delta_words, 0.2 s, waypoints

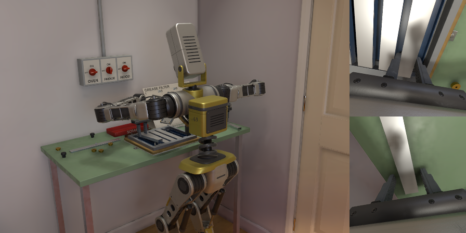R 314 636 2132, 0 100 1, -88 0 -47, 56. L -204 605 1801, 5 100 -6, -79 0 -62, 31. Base. Camera 652, -1 27 96, 100 3 0

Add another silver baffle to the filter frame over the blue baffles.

R down 1 tipaway 0 L right 1 down 10 near 1 tipaway 3 tipleft 2 close 31 B500500500
